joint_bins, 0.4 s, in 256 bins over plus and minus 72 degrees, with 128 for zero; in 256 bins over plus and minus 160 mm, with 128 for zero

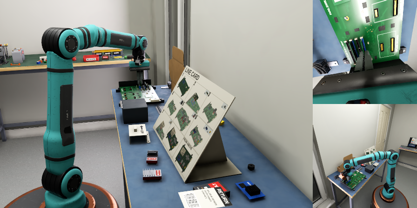R joints -62 4 99 0 76 -42, 357 563 921, 0 0 -100, -97 -24 0, 3. Base. Camera 571 -1151 1422, -7 94 -35, 100 6 -2

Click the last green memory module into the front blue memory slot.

128 128 130 128 126 128 0 128 128 128
